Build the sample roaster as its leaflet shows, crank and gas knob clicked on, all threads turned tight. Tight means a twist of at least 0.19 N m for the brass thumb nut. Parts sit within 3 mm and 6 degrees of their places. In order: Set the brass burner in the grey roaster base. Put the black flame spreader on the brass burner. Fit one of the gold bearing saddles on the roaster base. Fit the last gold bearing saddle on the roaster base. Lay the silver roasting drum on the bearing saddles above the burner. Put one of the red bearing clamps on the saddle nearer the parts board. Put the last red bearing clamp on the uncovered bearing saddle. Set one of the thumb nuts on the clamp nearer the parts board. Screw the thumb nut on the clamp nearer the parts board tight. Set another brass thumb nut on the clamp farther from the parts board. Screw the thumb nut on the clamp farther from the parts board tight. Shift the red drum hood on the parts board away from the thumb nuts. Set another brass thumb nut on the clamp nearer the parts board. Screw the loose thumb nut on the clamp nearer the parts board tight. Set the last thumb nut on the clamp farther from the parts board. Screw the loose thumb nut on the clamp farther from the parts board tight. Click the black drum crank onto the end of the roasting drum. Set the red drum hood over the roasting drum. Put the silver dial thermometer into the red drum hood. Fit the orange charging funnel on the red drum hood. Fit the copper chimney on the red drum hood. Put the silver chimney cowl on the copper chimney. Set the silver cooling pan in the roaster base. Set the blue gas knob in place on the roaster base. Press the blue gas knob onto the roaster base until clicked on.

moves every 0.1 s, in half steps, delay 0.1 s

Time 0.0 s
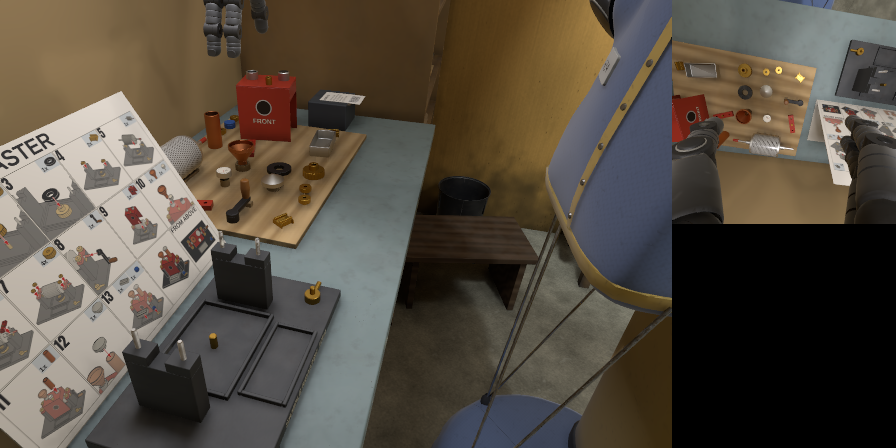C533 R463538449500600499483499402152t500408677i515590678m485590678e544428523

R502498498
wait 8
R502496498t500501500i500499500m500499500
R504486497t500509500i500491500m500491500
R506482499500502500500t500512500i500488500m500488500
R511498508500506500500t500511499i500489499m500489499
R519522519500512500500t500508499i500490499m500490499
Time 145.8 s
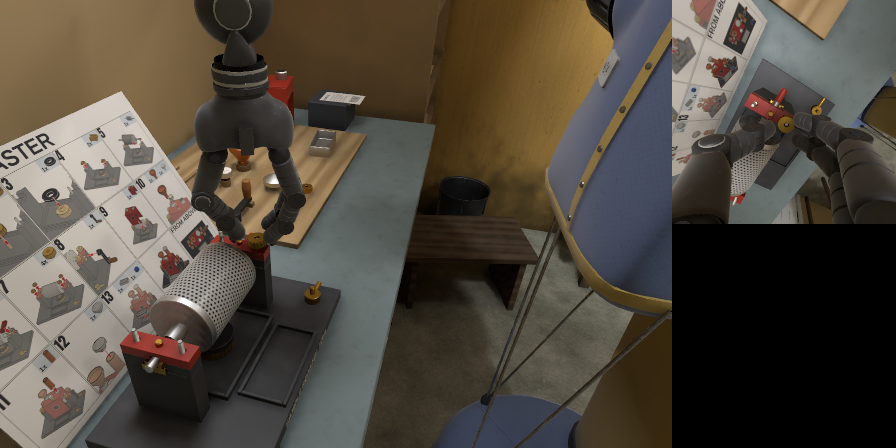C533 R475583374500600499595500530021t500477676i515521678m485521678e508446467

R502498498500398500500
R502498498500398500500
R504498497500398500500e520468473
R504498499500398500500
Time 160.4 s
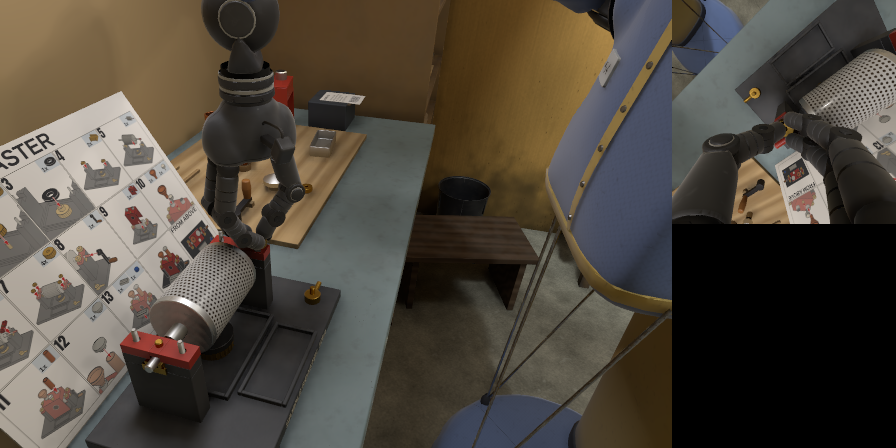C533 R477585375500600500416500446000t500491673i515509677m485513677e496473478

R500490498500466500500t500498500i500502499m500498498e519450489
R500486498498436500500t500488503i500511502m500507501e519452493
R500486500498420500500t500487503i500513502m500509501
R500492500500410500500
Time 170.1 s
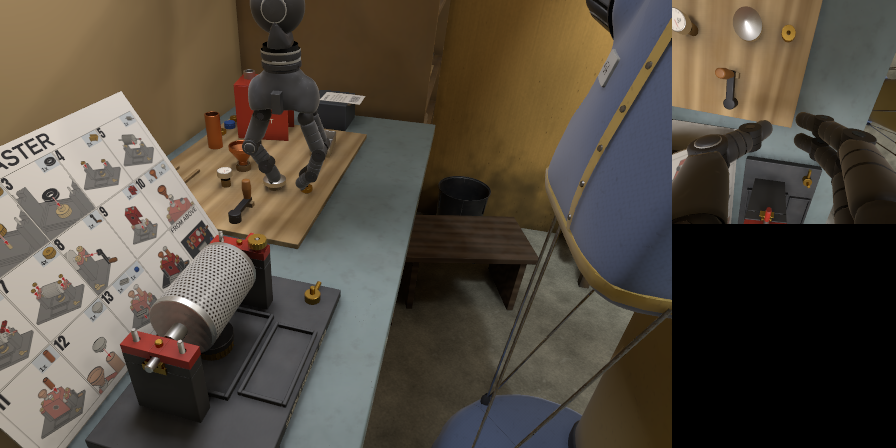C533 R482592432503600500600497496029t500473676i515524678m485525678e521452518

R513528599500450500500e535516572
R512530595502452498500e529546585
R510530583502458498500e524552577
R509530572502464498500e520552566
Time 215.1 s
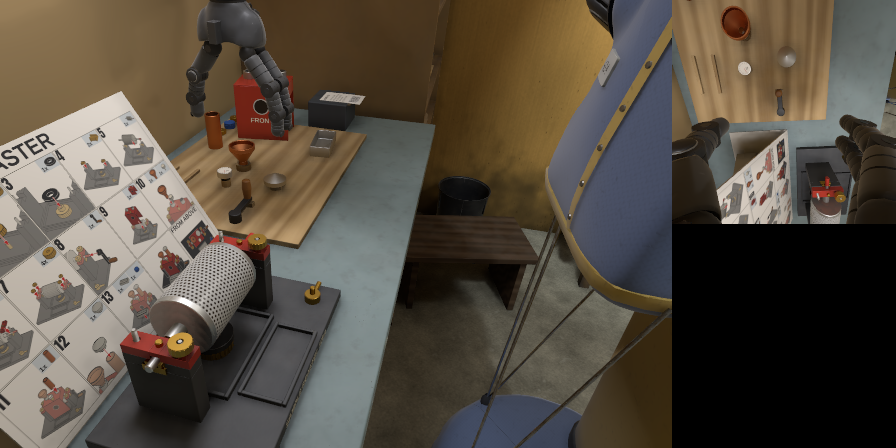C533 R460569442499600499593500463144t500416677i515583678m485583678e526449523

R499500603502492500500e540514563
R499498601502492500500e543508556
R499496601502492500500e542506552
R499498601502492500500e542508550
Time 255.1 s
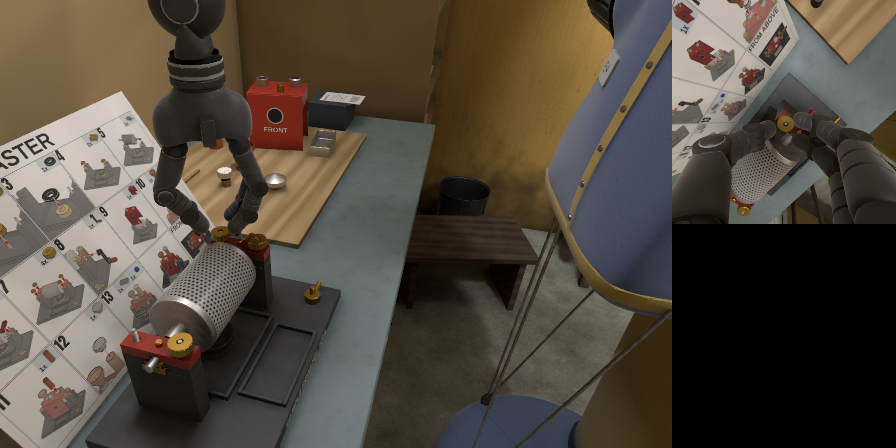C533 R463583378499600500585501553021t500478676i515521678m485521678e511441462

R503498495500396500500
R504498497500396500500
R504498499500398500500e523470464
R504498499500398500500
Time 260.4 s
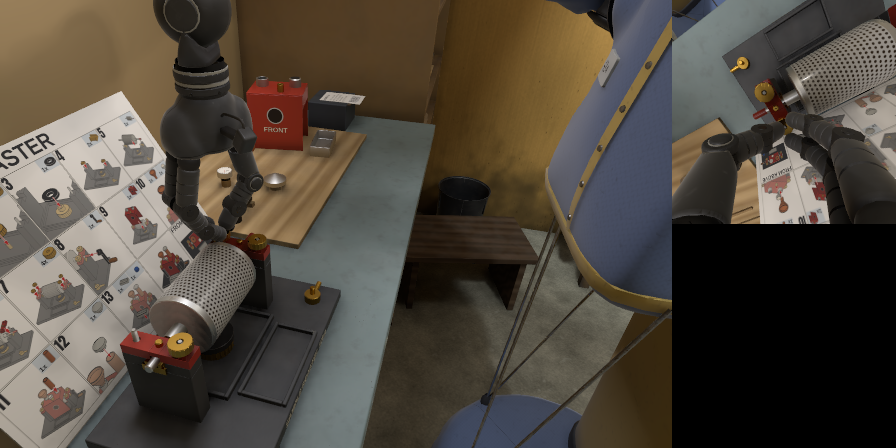C533 R463585379499600500420499440000t500490674i515511677m485512677e495475479

R505504493498542500500
R505504493t500510495i500491496m500490496
hold
Rt500512494i500490495m500489495
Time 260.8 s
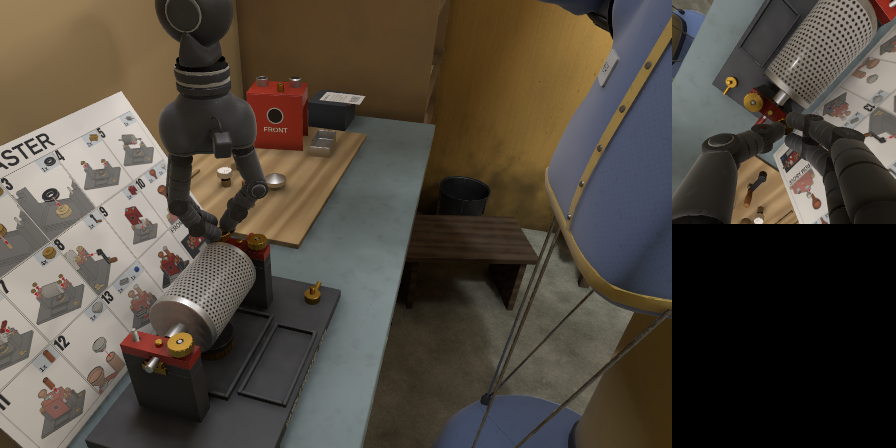C533 R463585379499600500407499464000t500490674i515512677m485512677e495477480

R505502493500500498500t500510495i500491496m500490496
R505494493t500502498i500498498m500497498e501492496
R505490493500484498500t500492502i500506501m500505501e511462492
R505488493500452500500t500488503i500509502m500509501e517450489
R504488497500426500500t500488503i500509502m500509501e515460492
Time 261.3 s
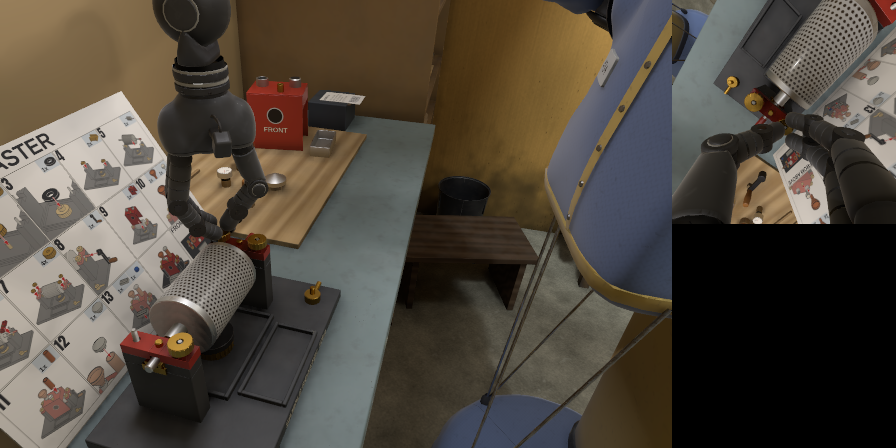C533 R463584378499600500408500460001t500489674i515512676m485513677e496473479

R500492502500412498500t500494502m500505501e512470496
R498496502500406498500t500498500e509474495
R498498498500402500500
R500498498500402500500e510472488
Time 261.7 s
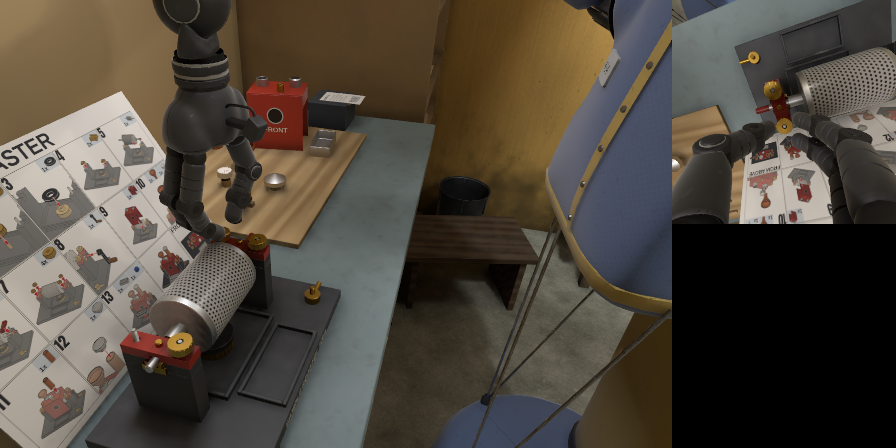C533 R464583378500600500449499414021t500478677i515520678m485521678e499465477

R500498498500402500500
R500498498500402500500e512470484
R500498498500402500500e508480487
R500498498502408500500
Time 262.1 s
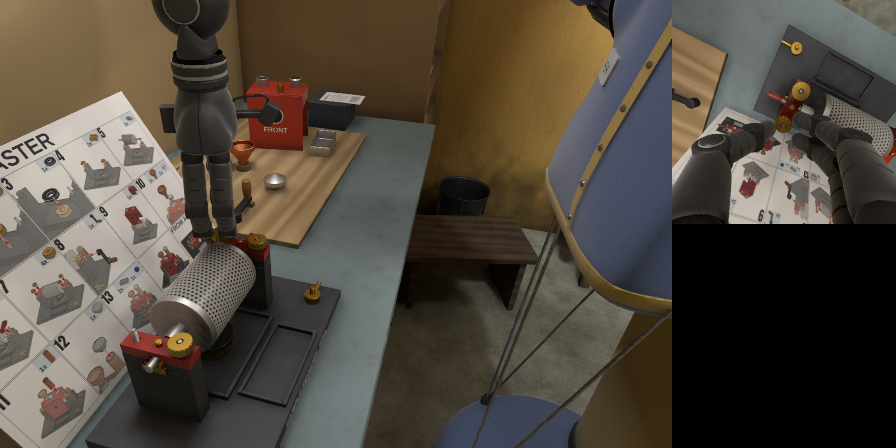C533 R463583378499600499520500402021t500478676i515520678m485521678e502458474

R500498498502412500500
R499498496500410500500
R501498496500404500500
R502496498500400500500e515470480
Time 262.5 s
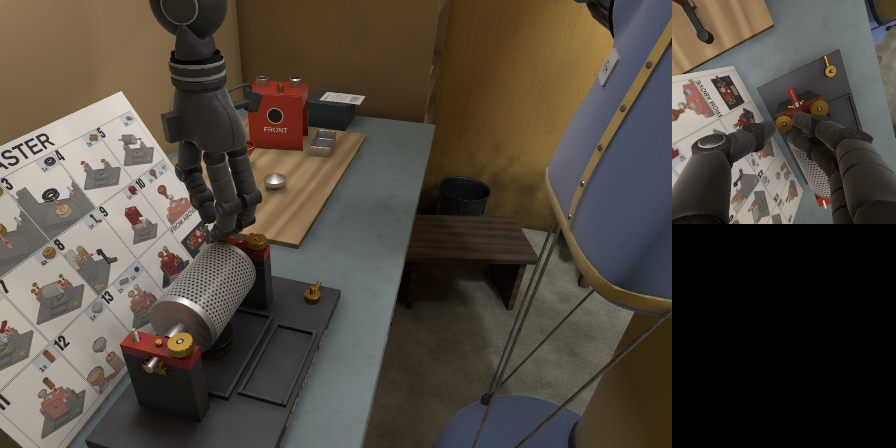C533 R463583378499600500578500437021t500478676i515520678m485521678e504453471

R501496496500400498500
R501498496500398500500e518468473
R502500498500396500500
R502496498500396500500
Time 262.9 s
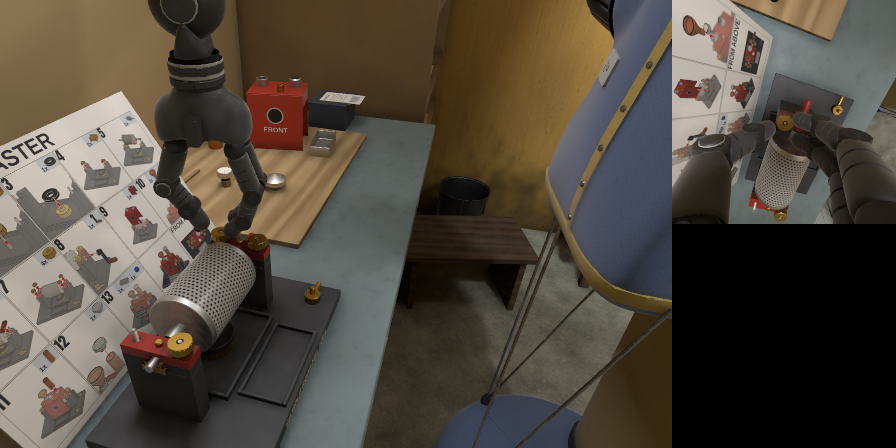C533 R463583378500600500600500508021t500478676i515520678m485521678e508446466

R502496498500398500500e520466469
R504498497500398500500
R503498495500396500500
R504498497500396500500e523470462
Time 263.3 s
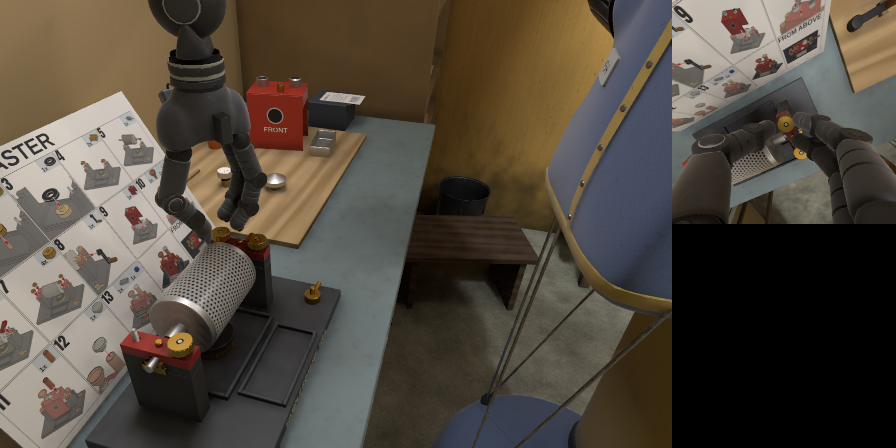C533 R463583378499600500565501576021t500478676i515521678m485521678e513438460

R504496497500398500500
R504496497500398500500
R502498500500396500500e524474460
R502498500500396500500
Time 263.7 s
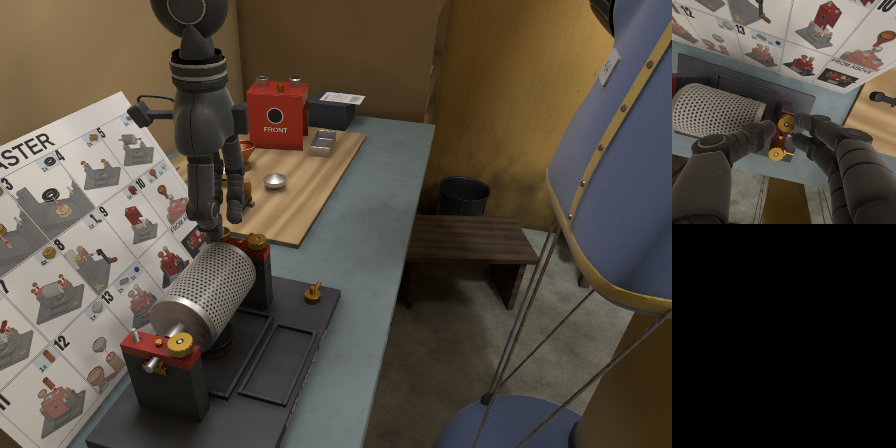C533 R463583377499600500493500600021t500478676i515521678m485521678e518431452

R504504499500398500500
R504510499500400500500
R502510500500432500500
R502508500500474500500e491510495
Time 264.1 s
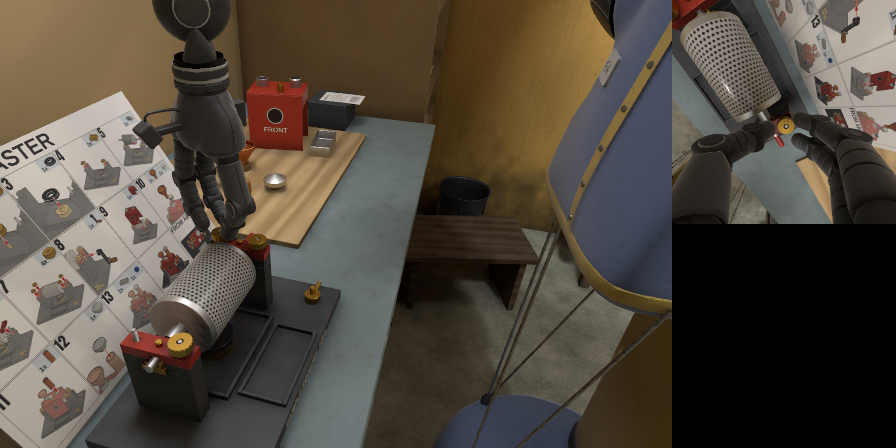C533 R464584377499600500425500566021t500478676i515521678m485521678e524425443

R502506498e487514506
R502502498500500500500e491510505
hold
hold
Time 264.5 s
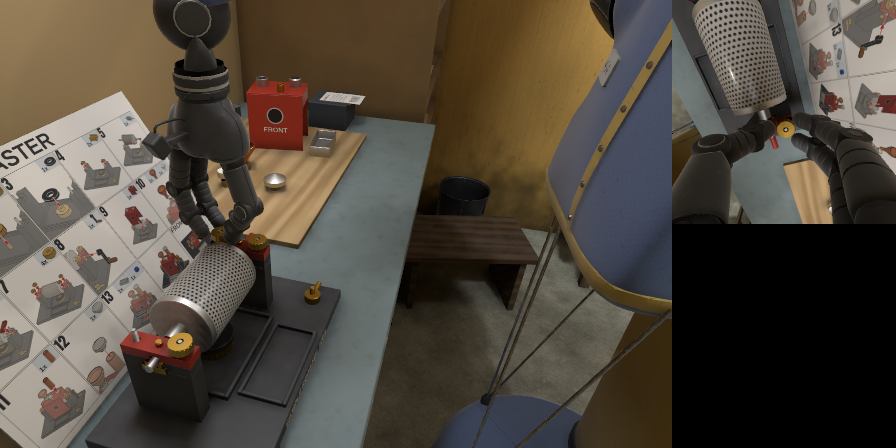C533 R464586377499600499418500557021t500478676i515521678m485521678e523426442

Rt500502500i500498500m500497499
Rt500504500i500495500m500494499
Rm500495500
R502498500t500504500i500495500m500501500
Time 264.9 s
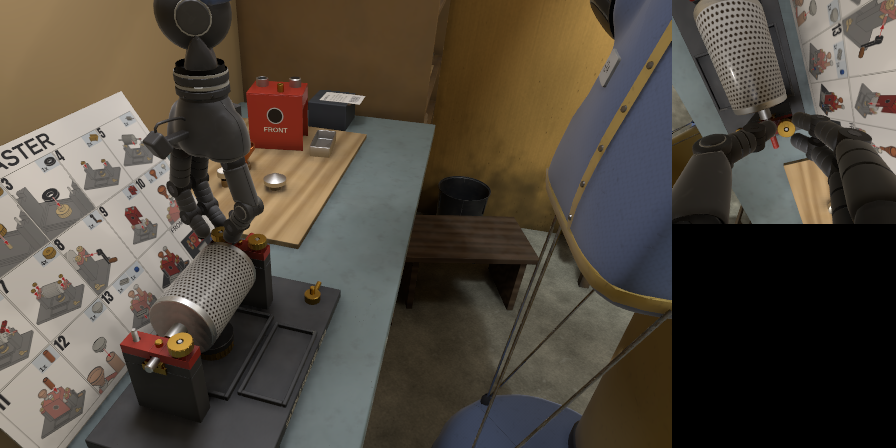C533 R464586377499600500418500557017t500479676i515519678m485519678e523426443

Rt500501500i500495500
Rt500502499i500498499m500497499
Rt500504498i500497498m500494498
Rm500494499
R502498498500502500500t500504499
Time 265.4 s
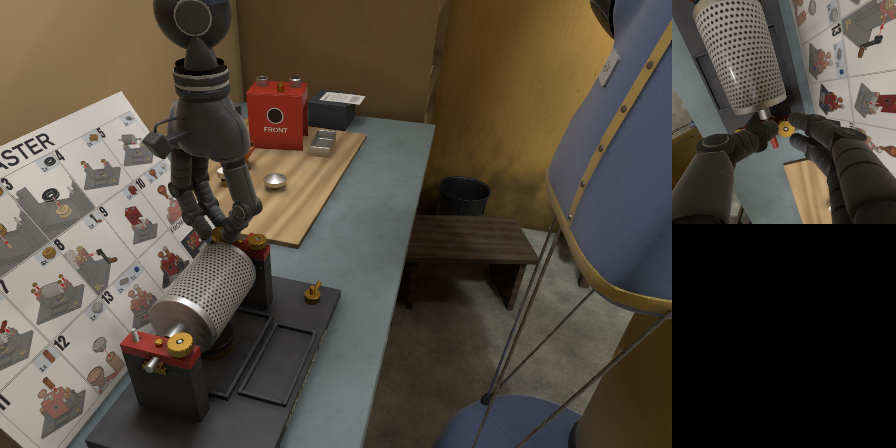C533 R464586378499600500418500557011t500482676i515514677m485518678e523426443

R502498498500536500500i500498500
R502498498500578500500
R500500498500600500500
R502500498500604500500i500498500m500496499e469536537
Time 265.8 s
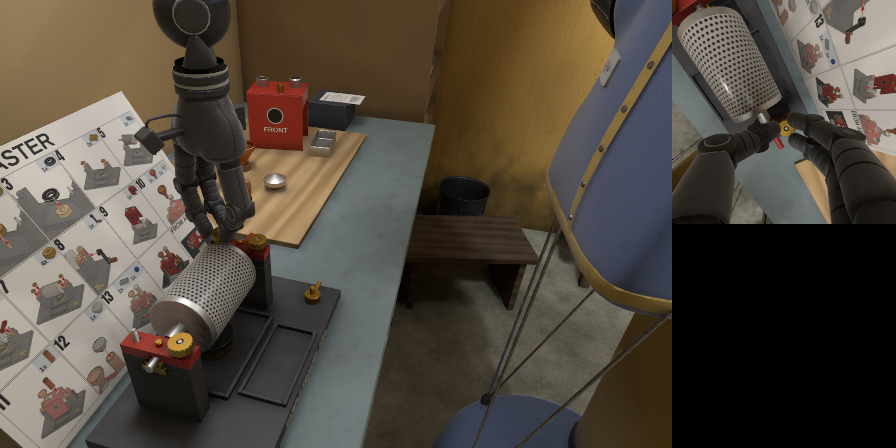C533 R463585377499600500445500583007t500485675i515513677m485516678e519430449

R502500498500606500500t500502500
R501500496500606500500
R502502498500606500500e469540535
R504502497500606500500t500502499i500498499m500496499
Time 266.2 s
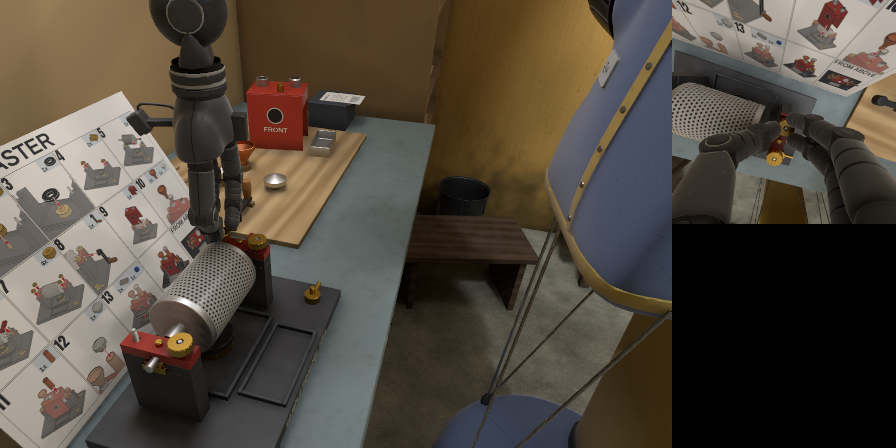C533 R463585378499600499520501598006t500485676i515512677m485515678e514437457

R503502495500606500500
R503502495500604500500e472542528
R503502495500602500500i500497499
R503502495500602500500t500503499
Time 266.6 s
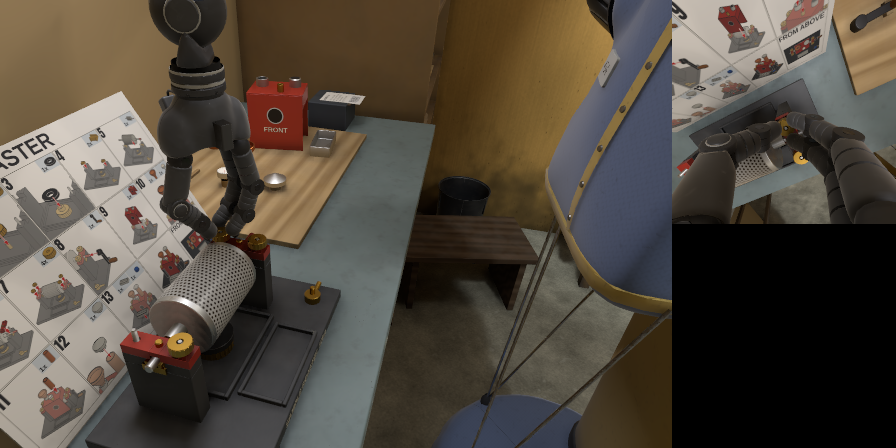C533 R462585378499600500583501555005t500486675i515512677m485514678e508445464

R503502493500602500500m500496499e475544524
R503502493500600500500
R503502493500600502500t500505499i500496499m500495499
R503502493500602502500e479542521
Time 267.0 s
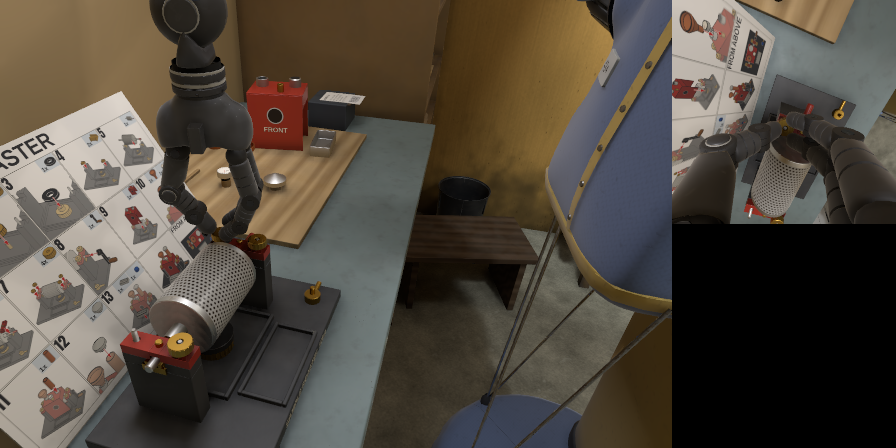C533 R463585379500600500600500493004t500486675i515512677m485513677e505451469

R503502493498602500500t500506498i500495498m500495498
R501504494498602500500e481542521
R501504496500602500500t500506498i500494498m500496498
R503504495500602500500t500505498i500494498m500496498
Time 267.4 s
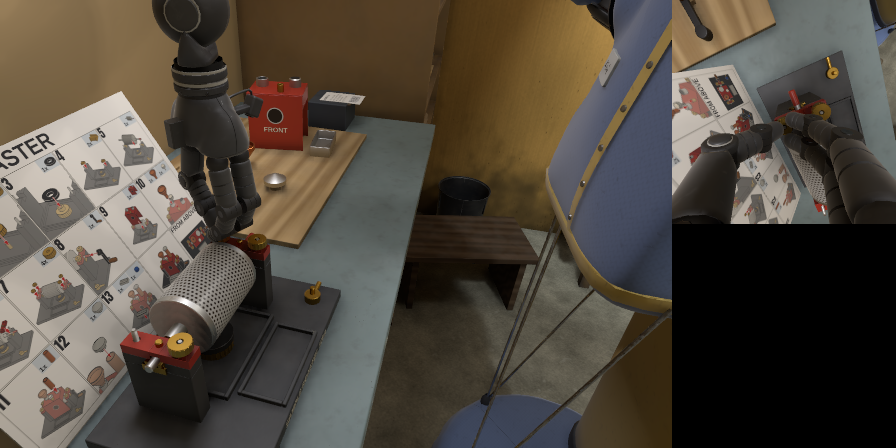C533 R463585379499600500560500420000t500489674i515511677m485511677e501460474

R503504495498586500500e486536514
R504504497498560500500t500507497i500493497m500495498
R504504497500544500500
R503504495500538500500t500508496i500492496m500494497
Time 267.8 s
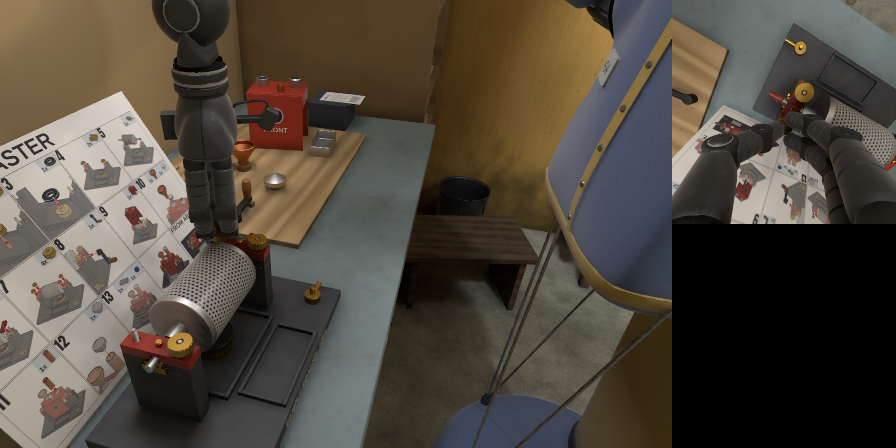C533 R463585379499600500512500401000t500489674i515510677m485510676e499464476

R503504495500538500500
R504504497500538500500t500510496i500491496m500492497e496510503
R504504497500538500500e503490495
R504504497500536500500t500511495i500490495m500491496e505486493
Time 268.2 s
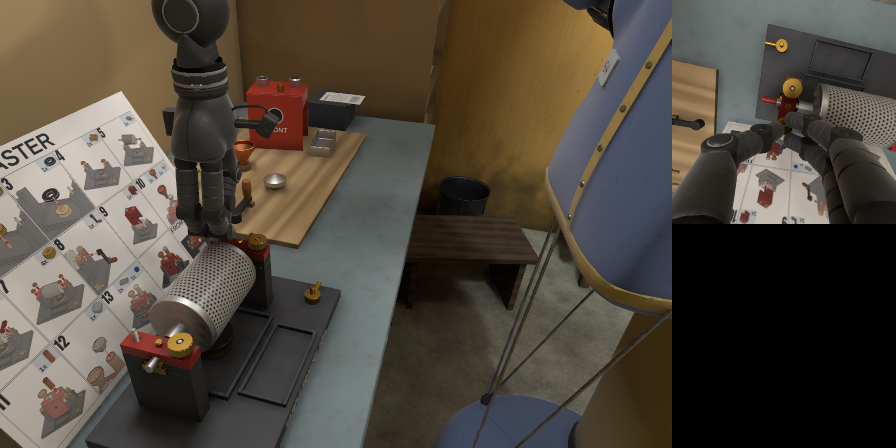C533 R463585379499600500480500402000t500489674i515510677m485510676e499465476

R506504497500536500500
R506504497500538500500t500513494i500489495m500490496
R506504497500538500500
R506504497500536500500t500514493i500487494m500489495
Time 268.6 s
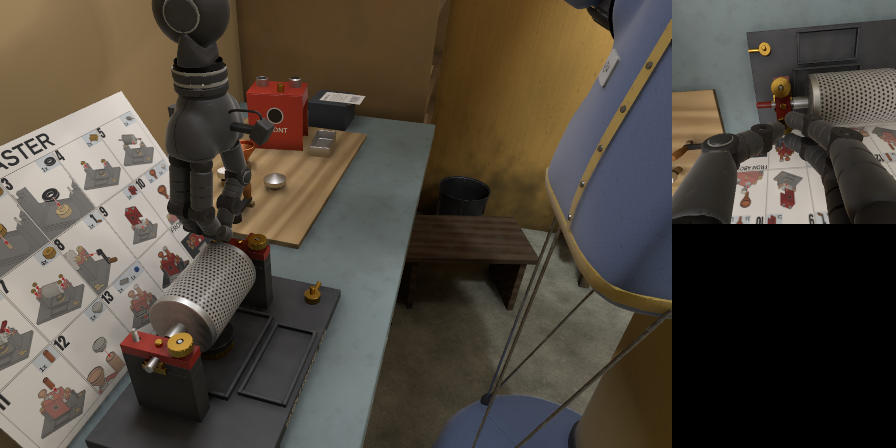C533 R463585379499600500454500411000t500489674i515510677m485510677e498466476

R505504495498536500500e496508503
R505504495498538500500t500515493i500486494m500488495e503490493
R505504495500538500500t500516492m500487494e505488491
R505504495500538500500
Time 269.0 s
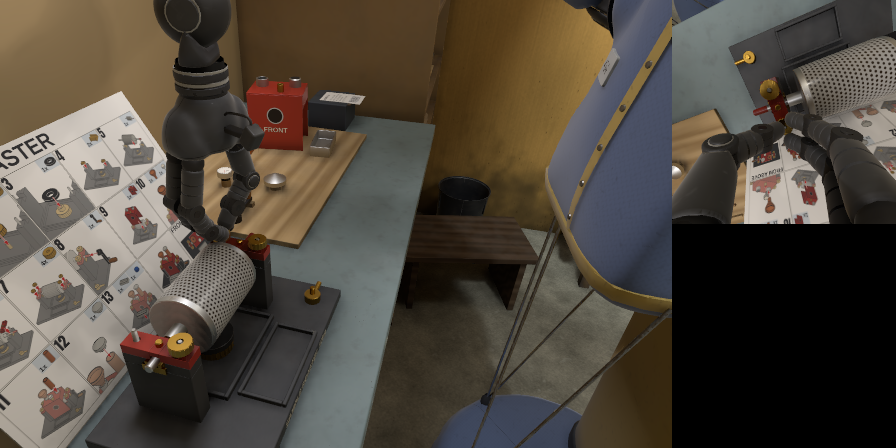C533 R463585379499600500434499425000t500489674i515510677m485511677e499465476

R505504495500538500500t500517491i500485492m500485493
R505504495500538498500e493518505
R505504495500538498500t500518491i500484492
R505504495498538500500t500518490m500483492
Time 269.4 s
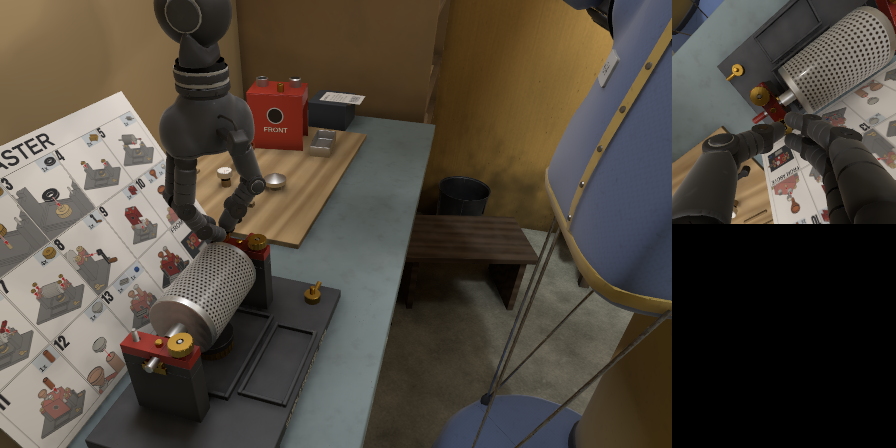C533 R463585378499600500416499446000t500490674i515510677m485512677e499466476

R505504495498528500500
R505504495500514500500t500519489i500483491m500482491
hold
Rt500521489i500481491m500481491
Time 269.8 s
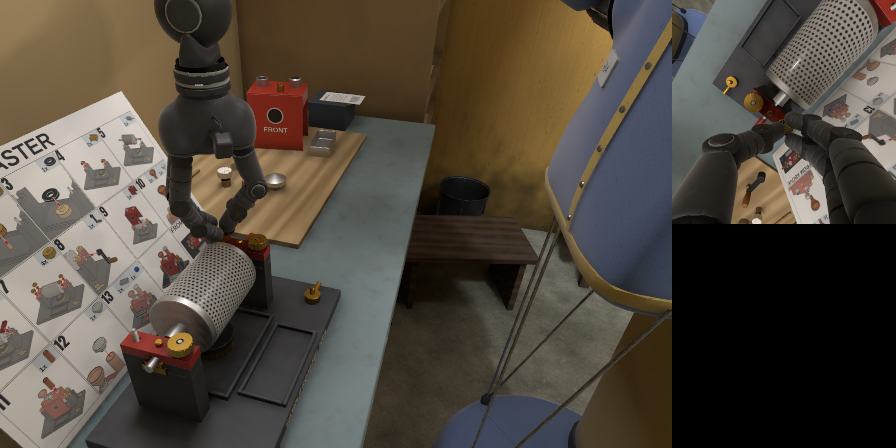C533 R463585378499600500407499464000t500490674i515510677m485512677e498468477

hold
R505500495t500518490i500483492m500482492
R503494495t500507496i500494496m500493496
R503490495500478498500t500492502i500506500m500504500e504488499
R504484497500438498500t500487503i500511501m500509501e509474495
R504484497500410500500t500486504i500512502m500510502e513466492
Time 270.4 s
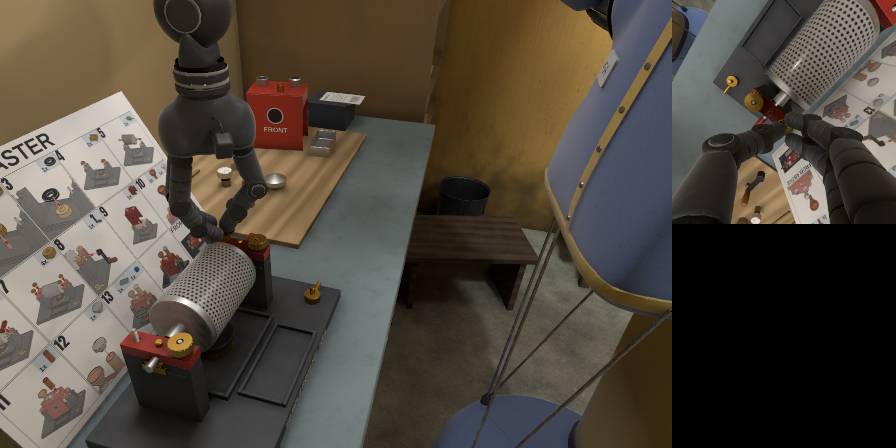C533 R463585378499600500409499458000t500490674i515510676m485513677e498466477

R500494498500400500500t500493502i500507501m500506501e512468488
R498498500500400498500t500498500m500502500
R498498500500400498500e514470486
R500500500500400500500
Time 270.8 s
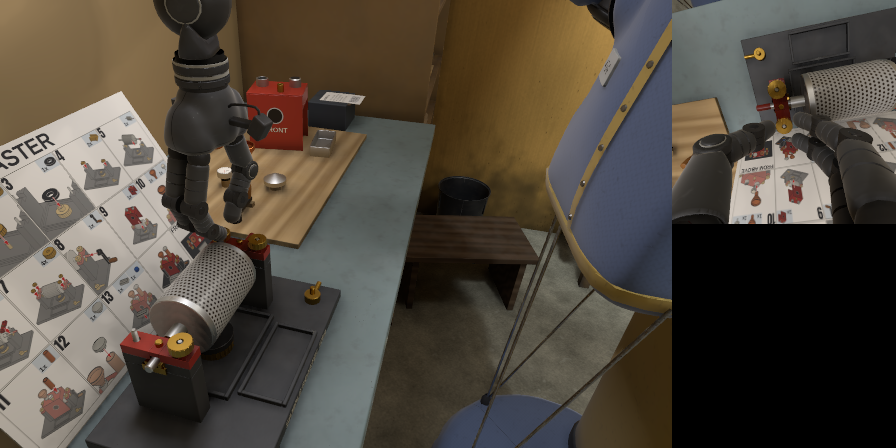C533 R463583378500600499468499405021t500478677i515521678m485521678e502457474

R500496498500400500500e515468480
R499496496500400500500
R499498496500402500500e515468476
R500500498500402500500
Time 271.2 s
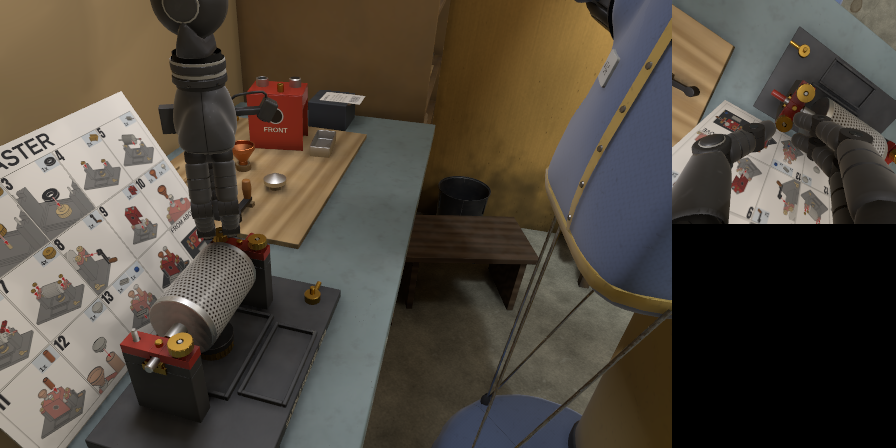C533 R463583378500600499541500409021t500478676i515521678m485521678e506449469

R500504498500400500500e514472472
R502512498500404500500
R500512498500438500500
R500510498500476500500
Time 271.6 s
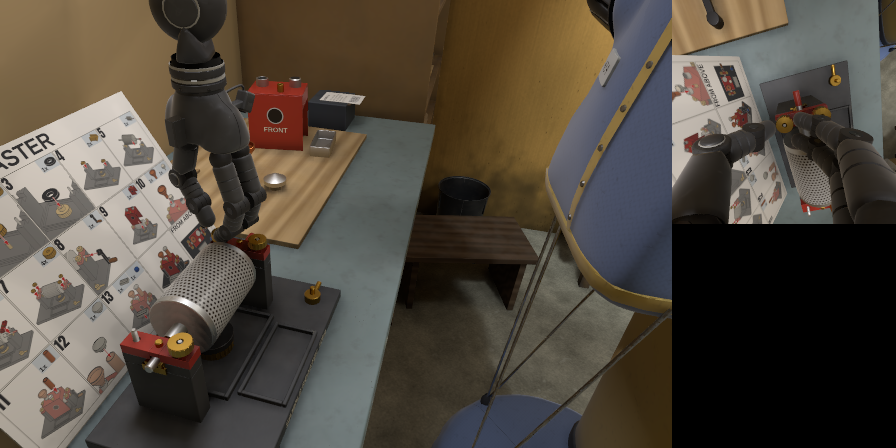C533 R463584378500600500588500452021t500478676i515521678m485521678e509444465

R502504498
hold
hold
hold
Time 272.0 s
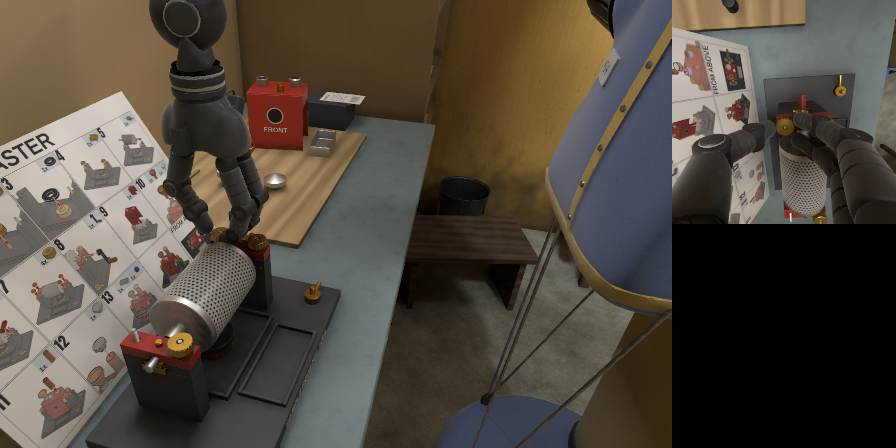C533 R463586378500600499592500462021t500478676i515521678m485521678e508444464

Rt500505500i500495500m500495500
hold
Rt500505500i500495500m500495500
Rt500499500i500495500m500495500
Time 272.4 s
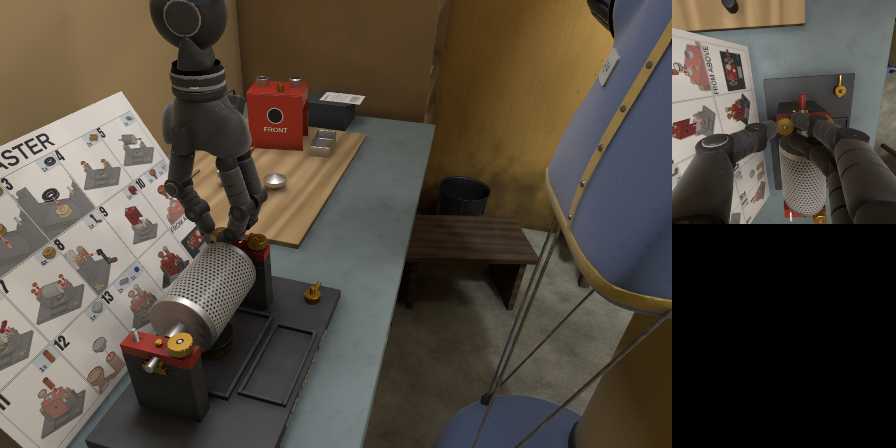C533 R463586378500600499592500461014t500481677i515517678m485517678e508444464

Ri500499500m500495500
Rm500495500
Rm500495500
Rt500506498i500495498m500497498
Rt500518492i500486494m500488494
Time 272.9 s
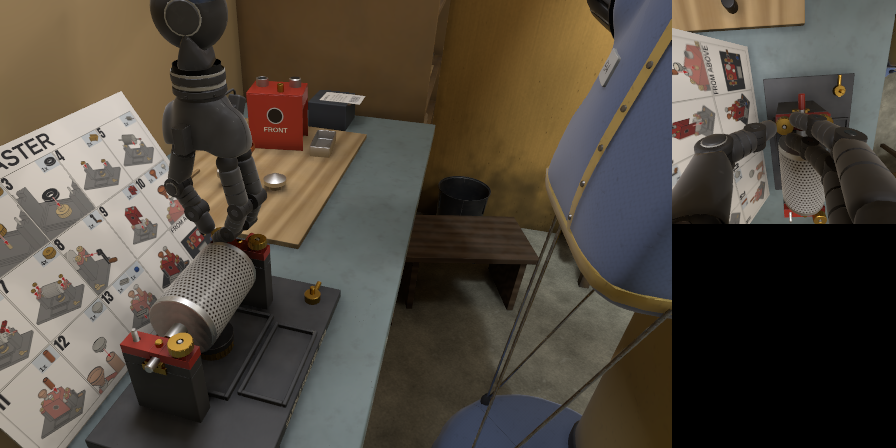C533 R463586378500600499592500461012t500479677i515516678m485512679e508444464

Rt500529486i500477490m500480490
Rt500523489i500482492m500483492
Rt500515493
R500502498500506500500t500516492i500483492
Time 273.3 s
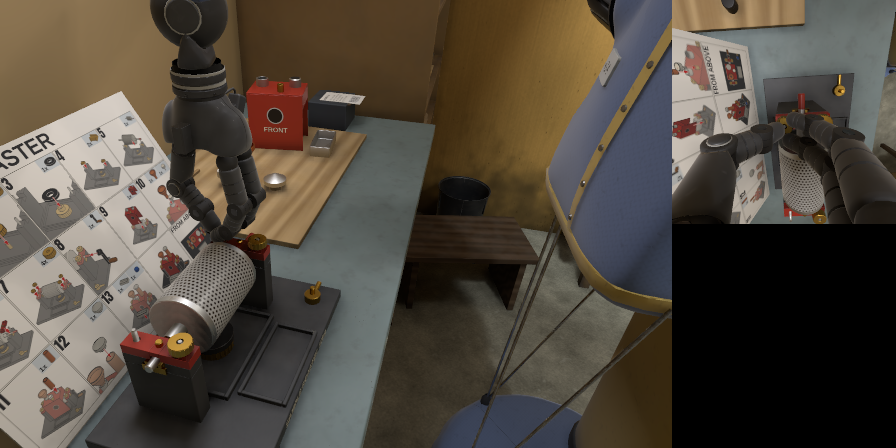C533 R463585378500600499592500461000t500490673i515512677m485509677e509444464

R500500500500520500500i500482492m500484492
R500500500500532500500t500517491m500483491
R502500500500536500500e492514503
R502500500500532502500t500518490i500481491m500482491
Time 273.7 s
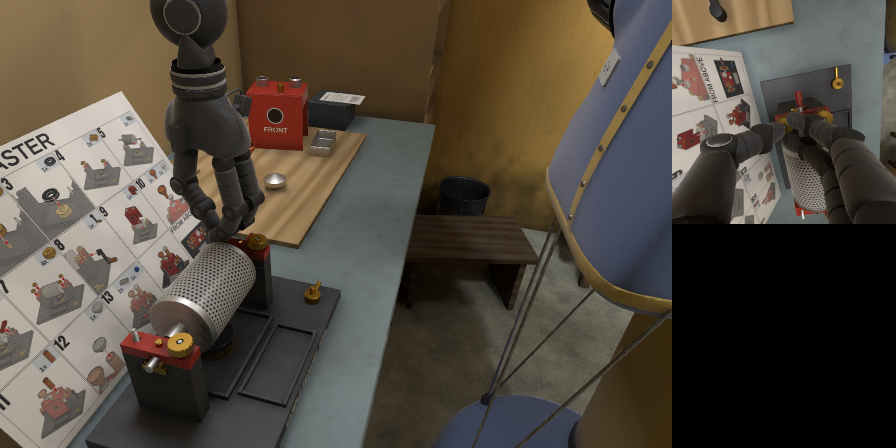C533 R463585378500600499585500447000t500490673i515512677m485509677e508446466

R502500500500524502500
R502498498500490498500t500520489i500480490m500481490
hold
R502498498500494500500t500521489i500479490m500480490
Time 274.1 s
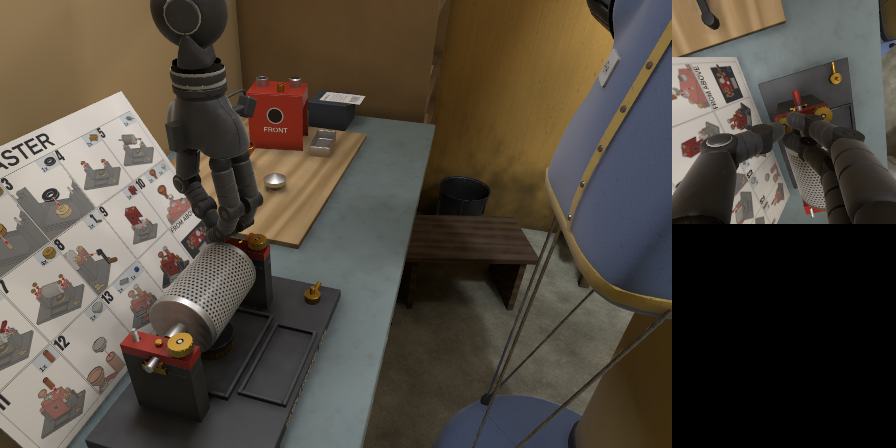C533 R463585378500600499583500444000t500490673i515512677m485509677e507446466

hold
Rt500522488i500478489m500479489
R502500498500506500500
R502500498502518500500
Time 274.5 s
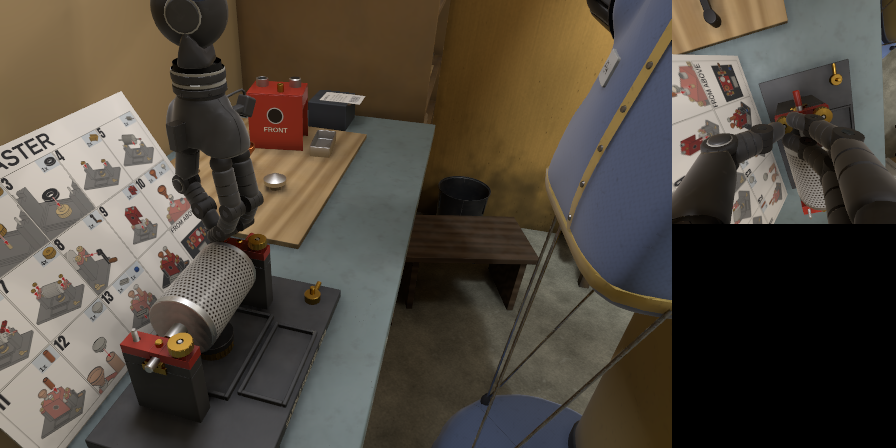C533 R463585378500600499583500444000t500490673i515512677m485509677e508446466

R504502497502528500500
R504502499502532500500
R502498498500492500500
hold
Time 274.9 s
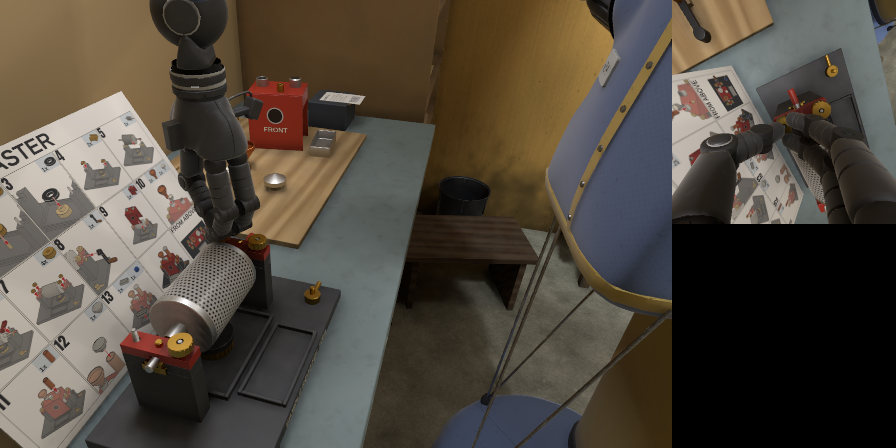C533 R463585378500600500573501431000t500489673i515512677m485509677e506448466

hold
hold
hold
R502488498t500521488i500479489m500481489
R502474498t500511494i500489494m500491494
